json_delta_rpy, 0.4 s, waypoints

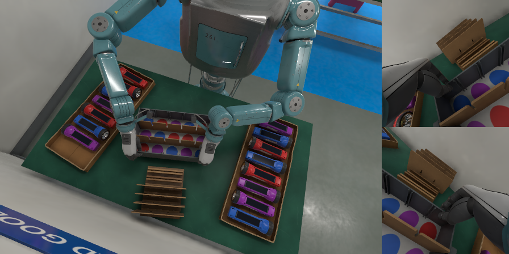R 641 -172 857, -3 14 -99, 98 22 0, 0, tips 15 40 124, 22 53 126, 4 54 126. L 581 76 855, 3 -13 -99, -98 -22 0, 0, tips 15 -40 124, 16 -54 126, 6 -44 65. Base. Camera 775 65 1642, -37 -8 -93, -33 94 5

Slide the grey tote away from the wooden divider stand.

{"right": {"position": {"x": -57.0, "y": 0.7, "z": -0.9}, "rotation": {"roll": -0.2, "pitch": 0.6, "yaw": -3.4}, "thumb": {"thumb_x": 1.0, "thumb_y": 13.0, "thumb_z": -4.7}, "index": {"index_x": -2.0, "index_y": -12.8, "index_z": -4.9}, "middle": {"middle_x": 0.2, "middle_y": -6.3, "middle_z": -2.8}}, "left": {"position": {"x": -40.2, "y": 3.1, "z": 0.8}, "rotation": {"roll": 0.1, "pitch": 0.2, "yaw": -3.3}, "thumb": {"thumb_x": 1.0, "thumb_y": -14.3, "thumb_z": -5.3}, "index": {"index_x": 2.5, "index_y": 16.2, "index_z": -6.8}, "middle": {"middle_x": 0.0, "middle_y": -1.0, "middle_z": -2.2}}, "base": {"forward": 0.0, "left": 0.1, "turn_left": 0.0}}
